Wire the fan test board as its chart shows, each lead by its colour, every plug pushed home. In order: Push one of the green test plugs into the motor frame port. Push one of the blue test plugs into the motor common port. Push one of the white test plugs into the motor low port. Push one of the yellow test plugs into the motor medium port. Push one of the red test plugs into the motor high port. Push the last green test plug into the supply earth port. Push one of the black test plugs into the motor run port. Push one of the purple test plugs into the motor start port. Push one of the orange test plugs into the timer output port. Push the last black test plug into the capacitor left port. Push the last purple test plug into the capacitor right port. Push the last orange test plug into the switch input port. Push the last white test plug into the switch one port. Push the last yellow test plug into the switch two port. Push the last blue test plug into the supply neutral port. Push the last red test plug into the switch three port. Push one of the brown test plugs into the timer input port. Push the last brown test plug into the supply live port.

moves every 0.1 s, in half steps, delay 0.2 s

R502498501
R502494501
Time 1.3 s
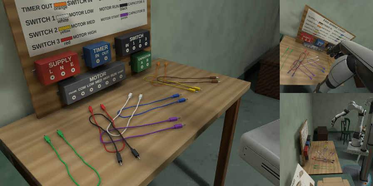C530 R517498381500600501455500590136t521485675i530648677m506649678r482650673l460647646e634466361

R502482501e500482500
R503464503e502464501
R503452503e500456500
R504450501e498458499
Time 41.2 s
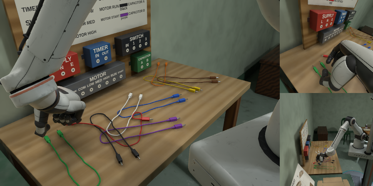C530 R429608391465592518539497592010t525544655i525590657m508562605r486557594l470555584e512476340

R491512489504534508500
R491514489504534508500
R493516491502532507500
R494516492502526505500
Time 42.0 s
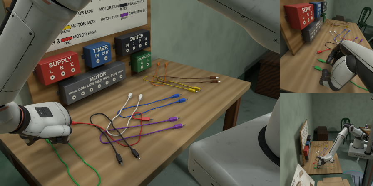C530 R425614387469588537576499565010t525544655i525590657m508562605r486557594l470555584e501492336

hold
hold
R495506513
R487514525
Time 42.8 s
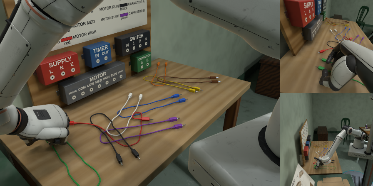C530 R422620393470588537576498565010t525544655i525590657m508562605r486557594l470555584e497499339

R495516502501500503500
R496506499
R496502494
R494498494
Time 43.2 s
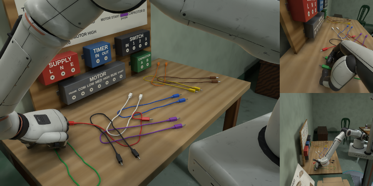C530 R420624395469587538576499565010t525544655i525590657m508562605r486557594l470555584e496503340

R494496494
R496498492
R498506495
R501510498
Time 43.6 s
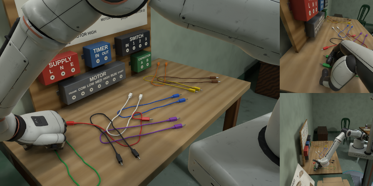C530 R418624393469587538576499565010t525544655i525590657m508562605r486557594l470555584e495505339

R502510501
hold
hold
R503500499t499502500i500497500
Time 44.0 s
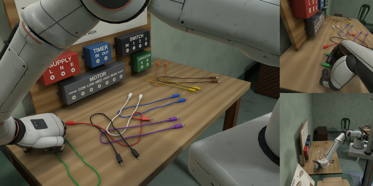C530 R418626393469587538576499565010t525544655i525590656m508562605r486557594l470555584e494506339

Rt499504500i500495500
hold
Rt500503500i501495500
Rt500503500i501495500
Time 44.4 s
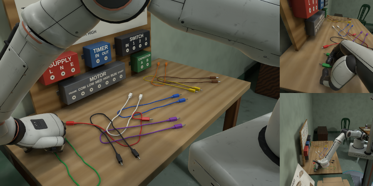C530 R418626393469587538576499565005t525547655i525586657m508562605r486557594l470555584e494506339

R504500501i501495500
Rt499503500i500495500
Rt499503500i500495500
Rt500502499i500497498r500500499
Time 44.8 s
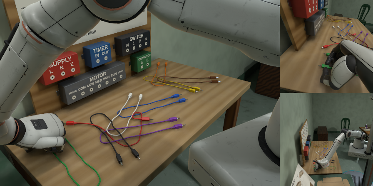C530 R418626393469587538576499565000t525550655i526581657m508562605r486557594l470555584e494506339

Rt501510495i502490494m500500496r500500496l500501497
Rt502517491i503483489l501500496
Rt502517491i503483490m500500495r500500496l501501496
Rt502515493i503485492m500500495r500500496l501501496
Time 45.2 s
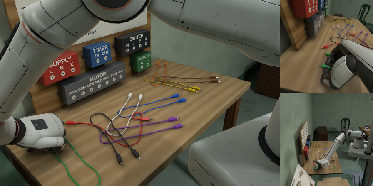C530 R418626393469587538576499565000t525551654i526579656m509562602r486557591l470556582e494506339

Rt501511496i502489495r500500496
Rt500508497i500491496m501500496r499501496l500501497
Rm500500496r499501496l500501497
Rt501510496i502490495m500500496r500501496l500501497
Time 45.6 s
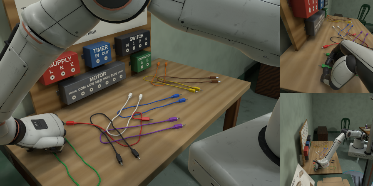C530 R418626393469587538576499565000t525551654i526579656m509562597r486558586l470557577e494506339

Rt501512495i502488494m500500496r500501496l500501497
Rt501508496i502491495m500500496r500501497l500501497
Rt501509496i502490495m500501497r499502498
Ri502491495m500502498r499502498l500501499
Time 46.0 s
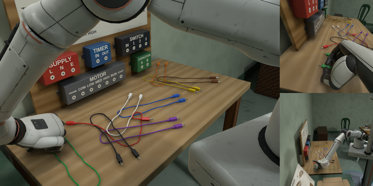C530 R418626393469587538576499565000t525551654i526579656m509562591r486559581l469559573e494506339

hold
R503490499r500502499
R503482499t501508497
R500474500
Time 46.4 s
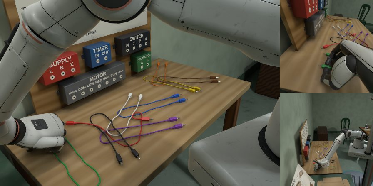C530 R418626393469587538576499565000t525551654i526579656m509564589r486561579l469560572e495506339

R504470499
R521462501
R540454501501500498500
R557444507t501510496i502490495
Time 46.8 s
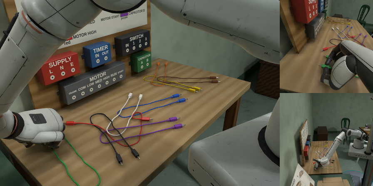C530 R420620393469587538576499565000t525551654i526579656m509564589r486562579l469560572e497500339

R566442517503500499500t501512495i502488494
R570452541t501514493i502486492
R569464564504498499500t502516493i503484491
R555476585504498501500t503518491i504482489
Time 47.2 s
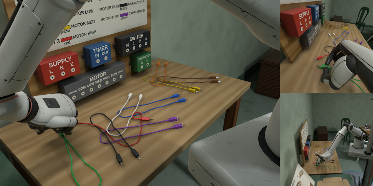C530 R433608398469587538575498566000t524552654i526579657m509564589r486562579l469560572e506485341

R539484594503496503500t503519490i503480488
R527488598503496503500
R521486598504496506500
R518488589504496506500
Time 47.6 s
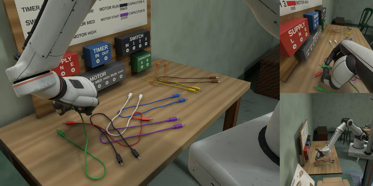C530 R441605417466586538573498568000t524552654i526579657m509564589r486562579l469560572e512479350

R514494575505496504500
R502514549503498503500
R489536526
R485544514
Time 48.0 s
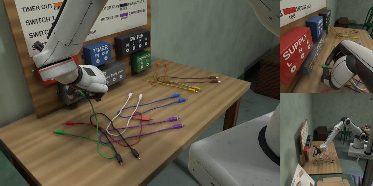C530 R443605433462584538571500571000t524552654i526579657m509564589r486562579l469560572e514479357

R488534511
R494522506
R499514502
R500506500t503516492i503484490m500500499
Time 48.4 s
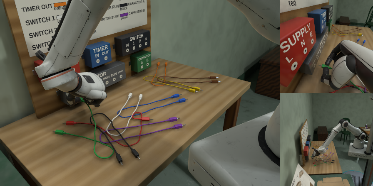C530 R440613436462584539571499570000t524552654i526579657m509564589r486562579l469560572e510486360

Rt502512495i502488493m500501498r499501498l500500499
Rt502508496i502491495
Rr500500499
Rm500499501
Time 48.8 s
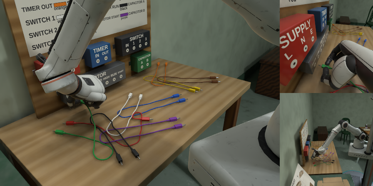C530 R440614436462584539571499570000t525551654i526579657m509565587r485562578l468560571e509487360

R502498501
R496498505497500497500
R493498508494500492500
R493498508494500494500
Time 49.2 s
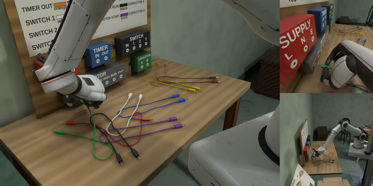C530 R440614437463584538571499570000t525551654i526579657m509564588r486562578l468560571e509487360

R496500505r500500501l501500501
R497498503
R497496503
R496496505
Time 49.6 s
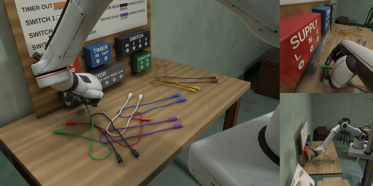C530 R438614438465587536571499570000t525551654i526579657m509564588r486562579l468560572e508489361

R496498505
R496498505
R499496504
R499496502t501510496i502490495
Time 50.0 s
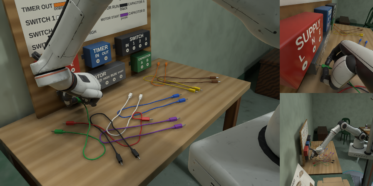C530 R437614439465587536571499570000t525551654i526579656m509564588r486562579l469560572e508490362

Rt501512495i502488494m500500501
Rt502514494i502486492
Rt502516493i503484491
R500498500t503519491i504482489
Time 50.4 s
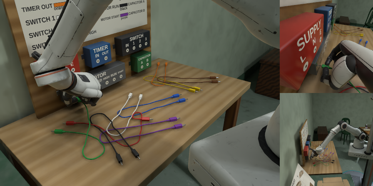C530 R437614439465587536571499570000t525551654i526579657m509564589r486562579l469560572e508490362

R496498501t503520490i504481488
R493498502
R491496501
R491496501
R491496501
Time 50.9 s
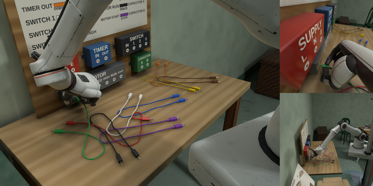C530 R436614440465587536571499570000t525552654i526579657m509564589r486562579l469560572e508491362

R489496501
R489496502
R486496504
R485496506
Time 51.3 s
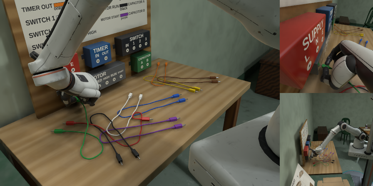C530 R435614440466587536572499570000t525552654i526580657m509564589r486562579l469560572e507491362

R485496506
R485496506
R485496507
R485496507
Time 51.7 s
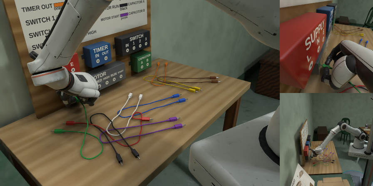C530 R435614440466587536572499570000t523553653i526580657m509564589r486562579l469560572e507492362

R485496507
hold
hold
hold
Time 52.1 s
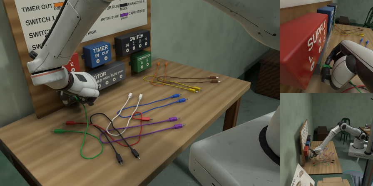C530 R434614441465586537572499570000t523553653i526580657m509564589r486562579l469560572e507493363

hold
R497498501t502509496i501489495
R501498503t500500501i500499500
R503498503t500499500i500501500
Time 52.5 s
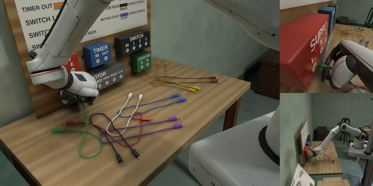C530 R434614441465586536571499570000t522553653i526580657m509564589r486562579l469560572e507492363

Rt500498500i500502500
Rt500498500i500502500
Rt501498500i500503500
Rt501492501i499507499m500499506r500497504l501498504
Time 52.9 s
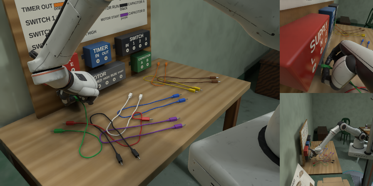C530 R434614442465586536571499570002t522550654i526583657m509564589r486562579l469560572e507492363

R503496497t502493500m500499508r500498504l500499505
R506490496t501497501m500500508r500497509l501496506
R509484493t501500500m500500508r500499506l501498507
R517476487m500499507l501500504
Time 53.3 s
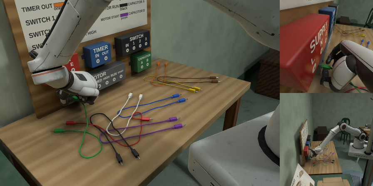C530 R434613441465587536571499570011t524544654i525589656m509563597r486559585l469557577e507492363

R524472479i500499500m500499505r500500503l500501504
R527474476r500500503l500500502
R527478478m500500502r500500503
R517486487r500500503l501499501
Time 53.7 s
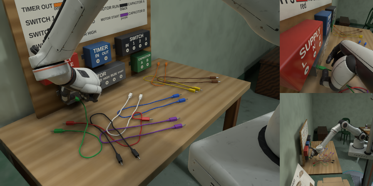C530 R439608437465586536571499571010t524544654i525589656m509562604r486558591l469556583e511485360

Rr500499502l501499501
Rl501499501
hold
R506498500500502500500
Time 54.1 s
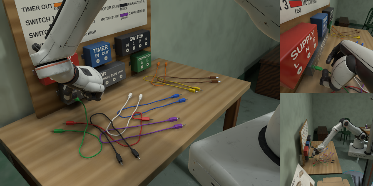C530 R440607436465586536571499570010t524544654i525589656m509562605r486557594l470555584e512483359

R516496503500508500500
R525496507500516500500
R537496509500524500500
R549498513500530500500
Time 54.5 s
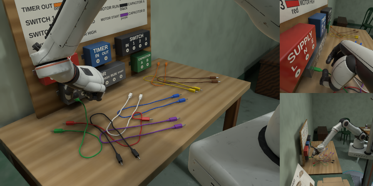C530 R443607437467586538575499566010t524544654i525589656m509562605r486557594l470555585e512483359

R554498516500534500500
R557498518500536500500
R557498518500538500500
R559498518500538500500
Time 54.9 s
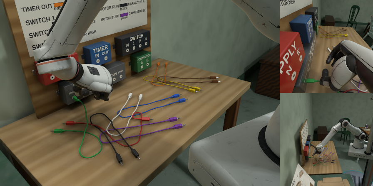C530 R454606440477586545589499546010t524544654i525589656m509562605r486557594l470555585e512484362

R560500516498538499500
R559500518498538499500
R557500518500536500500
R557500518500538500500
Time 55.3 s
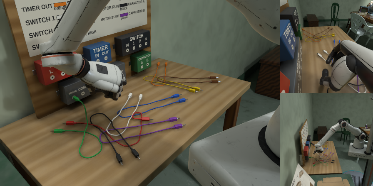C530 R468607445491587549598500519010t524544654i525589656m509562605r486557594l470555585e513487367

R557500518498538499500
R559500518498538499500
R559500518501536498500
R557500518501536498500
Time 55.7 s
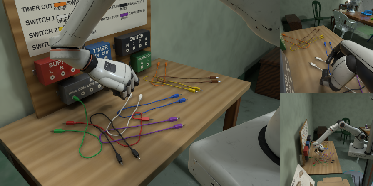C530 R481607449505587549600500490010t524544654i525589656m509562605r486557594l470555585e514490373

R557500518500538500500
R557500518500538500500
R557502518498536499500
R557502518498536499500
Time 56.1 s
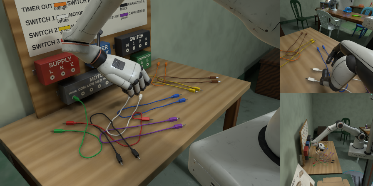C530 R494607452519587546593500463010t524544654i525589656m509562605r486557594l470555585e517494380

R557502518500536500500
R557502518500536500500
R555504517500536500500
R555506517500538500500
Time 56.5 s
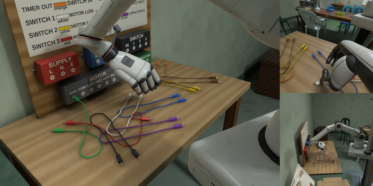C530 R506608456530587539579500439010t524544654i525589656m509562605r486557594l470555585e521498388

R554508516500538500500
R552512516500536500500
R544516513500534500500
R537518511500530500500
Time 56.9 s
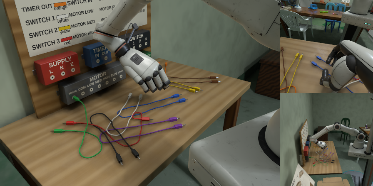C530 R518610459540587529559500419010t524544654i525589656m509562605r486557594l470555585e526505397

R527518507500522500500
R518516504499516502500
R508508501499508502500
hold
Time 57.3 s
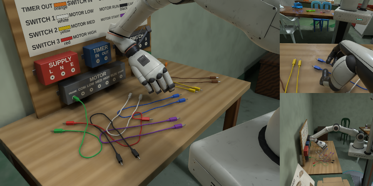C530 R524614461545587520543499410010t524544654i525589656m509562605r486557594l470555585e530511402

hold
hold
R516506503500502500500
R531514509
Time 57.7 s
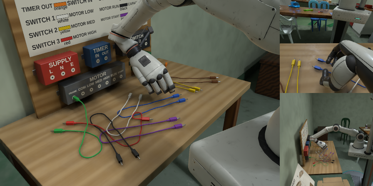C530 R524614461545587520542499409010t524544654i525589656m509562605r486557594l470555585e530512402

R537524509500502500500
R533530507
R525532507
R515526505
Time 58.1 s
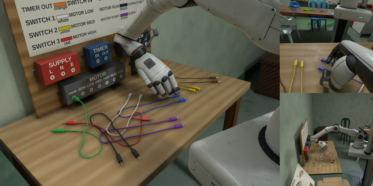C530 R531620463545587519540499408010t524544654i525589656m509562605r486557594l470555585e533514405

R507516504
R502506507
R499502510
R497500509
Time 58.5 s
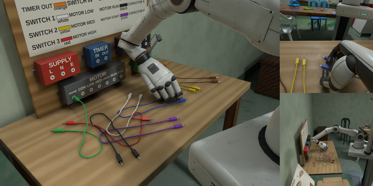C530 R532624464545587519540499408010t524544654i525589656m509562605r486557594l470555585e533517406

R498504506
R501510503
R503510499
R503506499
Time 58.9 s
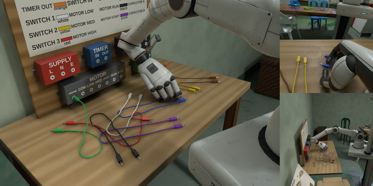C530 R532625466545587519540499408010t524544654i525589656m509562605r486557594l470555585e533520407

hold
hold
Rt500504500i500495500
hold
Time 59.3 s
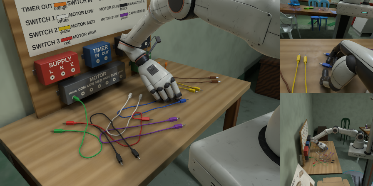C530 R532626466545587519540499409010t524544654i525589656m509562605r486557594l470555585e533521407

hold
Rt500503500i501495500
R501500498
Ri501495500
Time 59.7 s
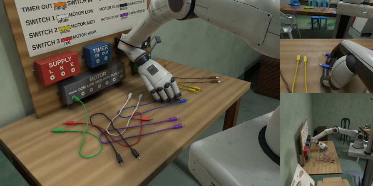C530 R532626466545587519540499409002t525549654i526582656m509562605r486557594l470555585e533521407

Rt499503500i500495500
Rt500502499i500497498m499500500
Rt501510495i502491494m500500496r500501497l500501497
Rt502518491i504484490m500499495r500500496l501500496
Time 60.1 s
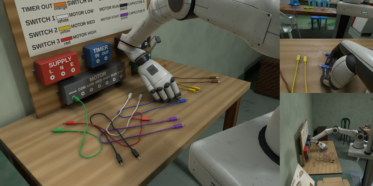C530 R532626466545587519540499409000t525550654i526579657m509562605r486557594l470555585e533521407

Rt501514494i502487493m500500495r500500496l501501496
Rt500510496i498489495m500500495r500500496l501501496
Rt500508497i496492496m500500496r500500496l501501496
Rt502510496i502489494m500500496r500501496
